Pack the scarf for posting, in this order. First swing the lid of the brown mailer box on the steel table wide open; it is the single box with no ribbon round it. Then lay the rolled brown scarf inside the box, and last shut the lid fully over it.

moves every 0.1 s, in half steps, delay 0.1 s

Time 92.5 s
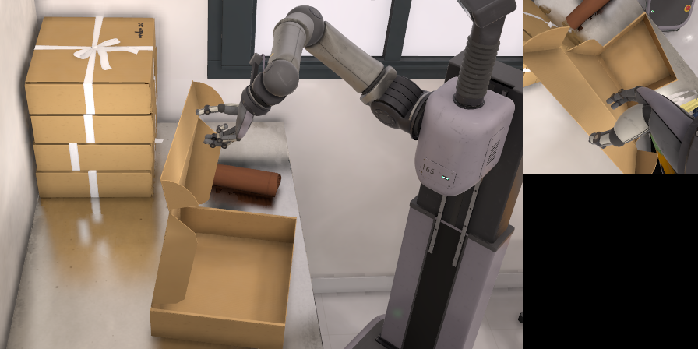C539 R486737581403523505524597504058t512504605i520575606m506574606r492534555e537712646

R519538530544500521500i500499500m500499500
R517538531546500522500t500505500m500498500
R519536532546500522500t500501500i500499500
R519538532544500521500t500505500m500498500e498500485
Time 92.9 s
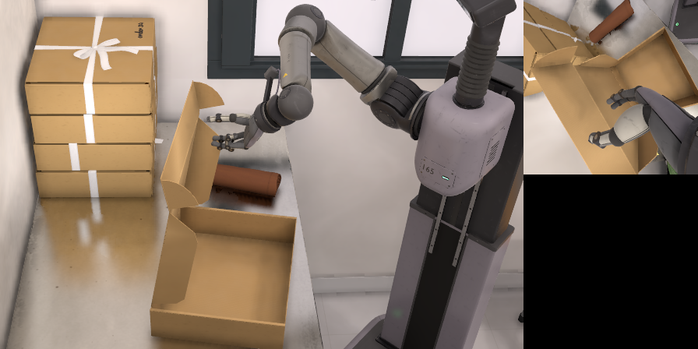C539 R490743585401511509513596527057t513505605i520574606m506574606r492534555e538710645

R517538531545500519500t500499500i500498500m500499500
R517538531545500519500
R514538533545500519500t500499500e503488470
R517538531544500521500e510478461
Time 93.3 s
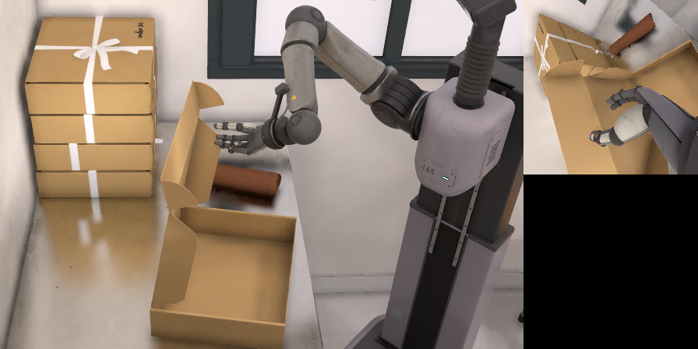C539 R492749590401497510502587549053t513507605i520573606m505572606r492534555e538710642

R516538533544500521500i500501500e517470449
R516536533544500521500t500505500i500499500m500497500e520468439
R516536533544500521500t500501500m500498500e520472429
R516536533544500521500t500505500i500498500m500497499e521480419
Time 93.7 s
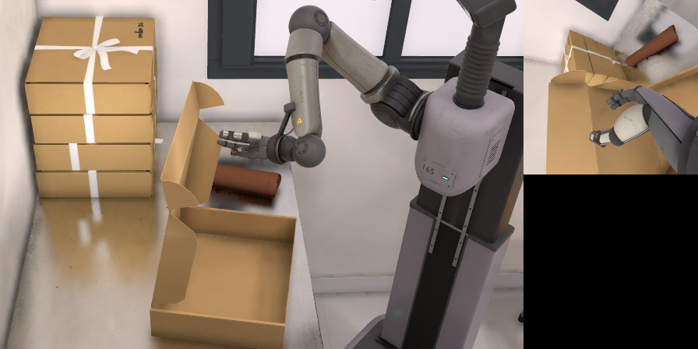C539 R495755596402483507493572569052t513507605i520572606m505572606r492534555e540706635

R516538535546500522500t500499500m500500499e519488410
R516538535547500520500e516500403
R514538534545500519500t500499500i500501500m500500501e513512398
R514536534545500519500i500499500m500500501e512524396
